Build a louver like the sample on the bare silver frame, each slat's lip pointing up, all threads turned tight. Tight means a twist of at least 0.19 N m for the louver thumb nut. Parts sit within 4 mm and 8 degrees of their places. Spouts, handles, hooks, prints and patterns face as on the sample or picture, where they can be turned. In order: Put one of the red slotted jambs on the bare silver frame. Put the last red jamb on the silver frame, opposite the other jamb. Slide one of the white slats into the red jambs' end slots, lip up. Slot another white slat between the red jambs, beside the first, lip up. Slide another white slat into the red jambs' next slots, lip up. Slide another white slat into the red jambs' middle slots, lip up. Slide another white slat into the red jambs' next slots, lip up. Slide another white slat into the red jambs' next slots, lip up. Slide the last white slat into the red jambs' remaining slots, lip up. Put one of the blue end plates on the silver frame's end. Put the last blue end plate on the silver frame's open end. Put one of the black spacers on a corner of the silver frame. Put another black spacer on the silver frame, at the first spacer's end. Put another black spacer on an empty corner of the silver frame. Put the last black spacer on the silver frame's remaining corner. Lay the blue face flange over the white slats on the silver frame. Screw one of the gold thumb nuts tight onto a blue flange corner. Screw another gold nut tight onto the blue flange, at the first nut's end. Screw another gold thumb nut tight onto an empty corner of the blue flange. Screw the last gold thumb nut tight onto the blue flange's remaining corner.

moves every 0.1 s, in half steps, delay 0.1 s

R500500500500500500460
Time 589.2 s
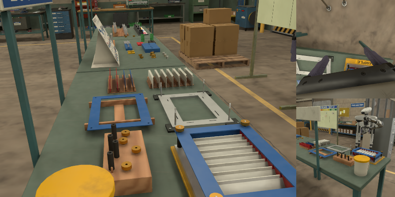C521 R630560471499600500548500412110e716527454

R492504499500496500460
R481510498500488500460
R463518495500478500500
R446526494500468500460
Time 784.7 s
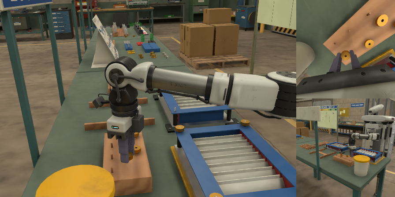C521 R484600407499600500532500595026e572554389

R580490578501472498500
R584500582501472498500
R585502585501470498500
R583502584501470498500
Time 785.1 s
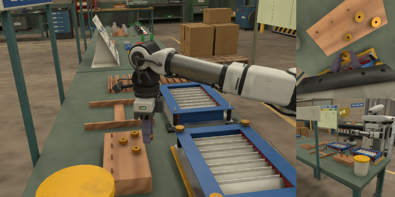C521 R498596421499600500515500599026e580551382

R584502582501470498500e517502486
R584502582501470498500
R586504583501470498500
R585502585500470500500
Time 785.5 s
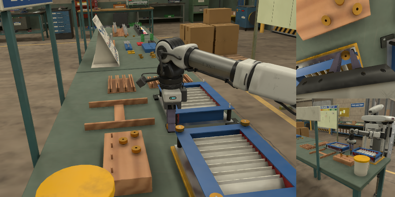C521 R515596437500600500494500600026e583551379

R584502582502470501500
R583502584503472499500
R584502582501472498500
R583502584501470498500
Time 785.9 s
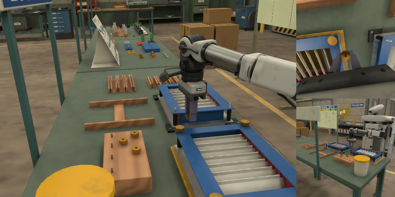C521 R532597454499600500474500597026e584548379

R584502582501470498500
R584502582501470498500e470478533
R582500581500470500500e465478541
R582500581502470501500e461472549
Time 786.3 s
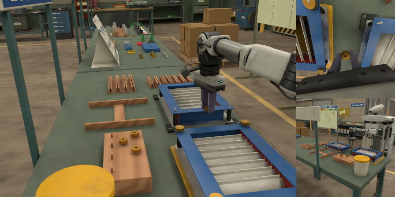C521 R550597471500600500455500589026e579543385

R581502581500472500500
R580502578501472498500
R567502566501476498500
R550500550503482499500
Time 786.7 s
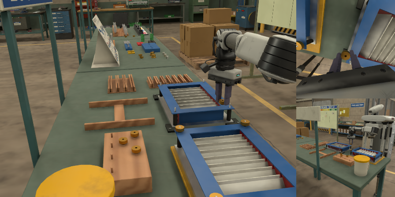C521 R566598487499600500438500578026e571536397

R530500531500488500500
R515500515500494500500
R506500507
hold
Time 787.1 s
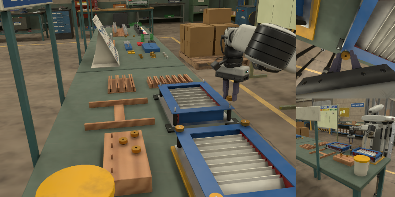C521 R574598494499600500431500572026e567532404

hold
hold
R500510500
R500520500
R500524500
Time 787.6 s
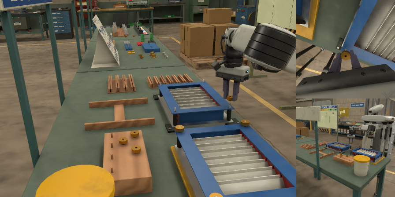C521 R574598495500600500431500572026e567532404

R501522498
R501520498
R500518500
R500512500
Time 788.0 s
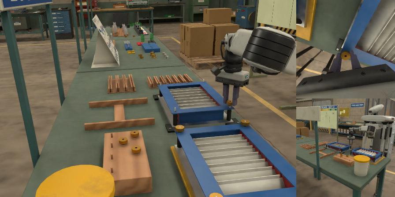C521 R574603494500600500431500572026e566534405

hold
hold
R500502500500546500500e492526499
R500502500500592500500
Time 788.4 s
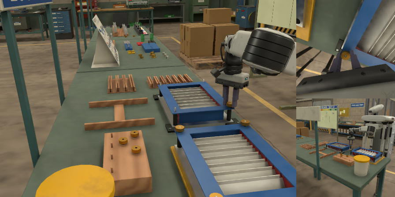C521 R574604494499600500431499572026e566534405

R500502500501618498500
R500502500501620498500
R500502500501620498500
R500502500501620498500e487548499
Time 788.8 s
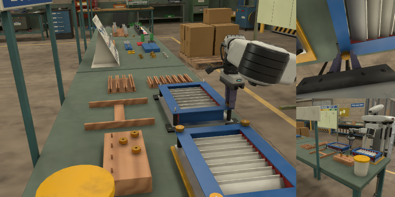C521 R574604494500600500494500600026e564542404

R500502500501620498500
R500502500501620498500
R500502500501620498500
R499500502501620498500
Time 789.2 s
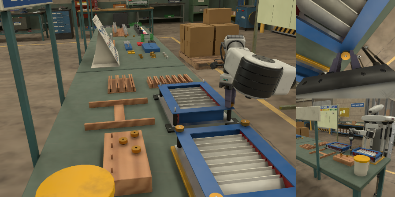C521 R574604494500600500570500572026e561550405

R499500502501622498500e491540507
R499500502501620498500
R499500502501620498500
R500500500499620497500e498502504
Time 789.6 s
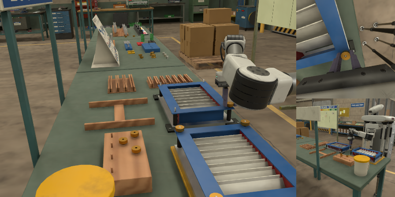C521 R574604494500600500600500497026e560557406

R499500502499620497500e497494501
R499500502499620497500
R499500502499620497500e498500506
R500500500499620497500e499488502
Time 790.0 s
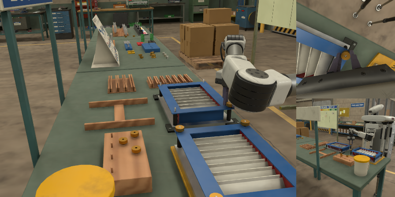C521 R574604495500600500565500424026e560558406

R500500500498620499500
R500500500498620499500
R500500500498618499500e498494504
R500500500498618499500e501486498
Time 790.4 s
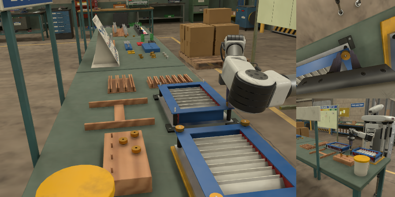C521 R574604495500600500487500401026e559559406

R500500500498620499500
R500500500498620499500
R500500500498620499500
R500500500500612500510
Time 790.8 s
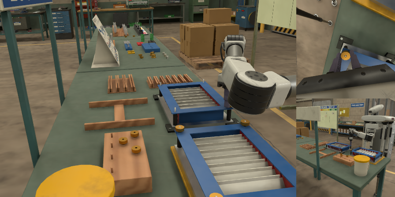C521 R574604495500600500418500443026e559560406

R500500500500578500508
R500500500500538500500
hold
R500500500499502502500
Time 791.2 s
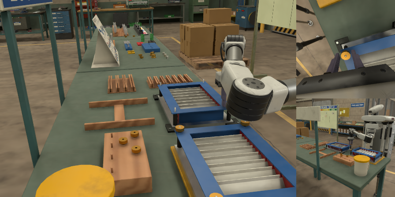C521 R574604495500600500400500496036e559564407

hold
hold
hold
hold
R500500500500454500500
